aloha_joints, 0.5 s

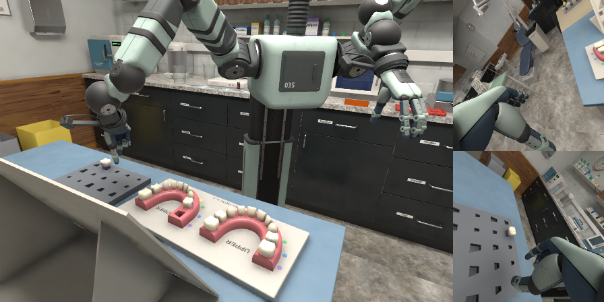R joints 135 31 -36 95 34 -54 110, 240 -563 100, -1 -1 -100, -100 2 1, 23, tips 13 14 104, 13 64 105, 5 37 62, -9 34 55. L joints 145 10 55 118 54 -2 12, 472 45 230, 0 0 -100, -100 0 0, 81, tips 13 10 103, 18 -89 104, 3 -89 105, -11 -90 102. Torso joints 755. Base. Camera 933 -408 395, -90 19 -39, 20 98 2
[2.528, 0.183, 0.961, 2.051, 0.949, -0.036, 0.213, 1.00, 0.013, 0.010, 0.103, 0.018, -0.089, 0.104, 0.003, -0.089, 0.105, -0.011, -0.090, 0.102, 2.354, 0.537, -0.622, 1.666, 0.597, -0.950, 1.925, 0.29, 0.013, 0.014, 0.104, 0.013, 0.064, 0.105, 0.005, 0.037, 0.062, -0.009, 0.034, 0.055, 0.755, 0.000, 0.000, 0.000]

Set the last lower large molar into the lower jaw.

[2.528, 0.183, 0.960, 2.050, 0.948, -0.036, 0.211, 1.00, 0.013, 0.010, 0.103, 0.018, -0.089, 0.104, 0.003, -0.089, 0.105, -0.011, -0.090, 0.102, 2.416, 0.741, -0.767, 1.503, 0.646, -1.109, 2.004, 0.29, 0.013, 0.014, 0.104, 0.013, 0.064, 0.105, 0.005, 0.037, 0.062, -0.009, 0.034, 0.055, 0.755, 0.000, 0.000, 0.000]
